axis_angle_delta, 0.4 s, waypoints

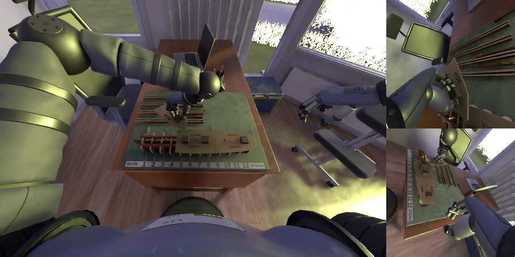R 384 -368 252, 0 0 -100, 65 76 0, 20, tips 15 29 125, 23 64 126, 7 65 126, -10 40 66, -21 39 60. L 485 67 157, -20 26 -95, -78 -63 0, 23, tips 15 -24 124, 23 -62 126, 6 -62 125, -10 -43 56, -22 -42 51. Base. Head 0 54. Camera 133 0 567, 58 0 -82, 0 -100 0

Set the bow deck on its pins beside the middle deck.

right position: 0.0 0.0 0.0; gripper: 2.0; thumb: 0.0 0.0 0.0; index: 0.0 0.0 0.0; middle: 0.0 0.0 0.0; ring: 0.0 0.0 0.0; little: 0.1 0.0 0.0
left position: -1.8 2.4 0.0; rotation: 0.00 0.00 -1.00 26.4; gripper: 0.8; thumb: 0.2 -1.8 -0.4; index: -0.1 0.8 -0.3; middle: 0.0 0.7 -0.3; ring: 0.0 0.1 0.0; little: 0.0 0.0 0.0
base: 0.0 0.0 0.0
